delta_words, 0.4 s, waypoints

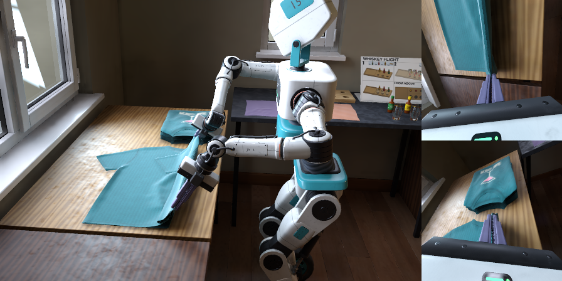R -45 776 1874, -29 58 76, 85 52 -8, 4. L -101 774 1255, -52 85 5, 85 52 -8, 3. Base. Camera 1651, 1 39 92, 100 -2 0

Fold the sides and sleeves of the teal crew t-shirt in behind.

R right 28 down 29 near 2 tipnear 1 tipright 3 close 1 L right 29 down 29 near 3 tipright 3 close 1 B501500500
